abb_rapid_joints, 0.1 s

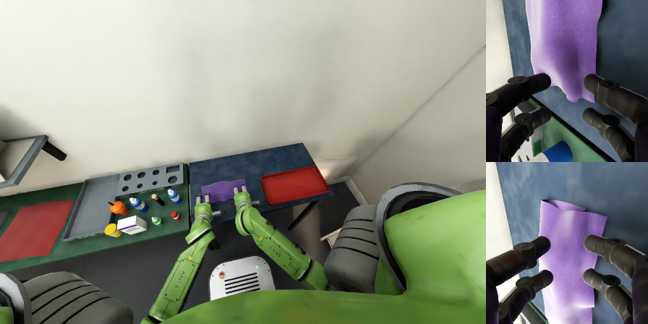R joints -38 -50 49 91 130 66 30, 429 -64 55, 73 1 -69, -69 0 -73, 30, tips 18 -22 146, 18 23 147, -18 24 147, -18 -22 146. L joints -32 -45 32 103 -17 -58 60, 426 102 46, 76 0 -64, -64 0 -76, 29, tips 18 22 147, 18 -23 146, -18 -23 147, -18 24 146. Torso joints 798. Base. Head -11 54. Camera 101 -15 785, 57 -11 -81, -20 -98 0
T_ROB_R: MoveAbsJ [-38.3,-49.7,49.4,91.4,129.6,65.8,29.9], vmax, fine, tool0;
T_ROB_R: g_MoveTo 29.6;
T_ROB_R: Set_thumb [18.2,-22.1,146.3];
T_ROB_R: Set_index [18.4,23.4,146.8];
T_ROB_R: Set_middle [-18.4,23.5,146.8];
T_ROB_R: Set_ring [-18.4,-22.1,146.4];
T_ROB_L: MoveAbsJ [-32.0,-45.4,32.0,103.4,-16.8,-58.1,59.7], vmax, fine, tool0;
T_ROB_L: g_MoveTo 28.8;
T_ROB_L: Set_thumb [18.4,22.1,146.8];
T_ROB_L: Set_index [18.4,-22.6,146.2];
T_ROB_L: Set_middle [-18.4,-22.8,146.8];
T_ROB_L: Set_ring [-18.4,23.6,146.5];
Set_torso [797.8];
Set_base [0.0,0.0,0.0];
Set_head [-11.4,54.5];

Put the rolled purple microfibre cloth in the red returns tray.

T_ROB_R: MoveAbsJ [-34.9,-47.2,56.2,88.0,135.3,78.0,16.0], vmax, fine, tool0;
T_ROB_R: g_MoveTo 28.8;
T_ROB_R: Set_thumb [18.2,-22.5,146.3];
T_ROB_R: Set_index [18.4,22.6,146.8];
T_ROB_R: Set_middle [-18.4,22.7,146.9];
T_ROB_R: Set_ring [-18.4,-22.0,146.4];
T_ROB_L: MoveAbsJ [-31.2,-47.7,33.9,105.8,-13.0,-61.2,57.5], vmax, fine, tool0;
T_ROB_L: g_MoveTo 29.0;
T_ROB_L: Set_thumb [18.4,22.3,147.1];
T_ROB_L: Set_index [18.4,-22.8,146.1];
T_ROB_L: Set_middle [-18.4,-22.6,146.8];
T_ROB_L: Set_ring [-18.4,22.7,146.5];
Set_base [-0.1,0.0,0.0];
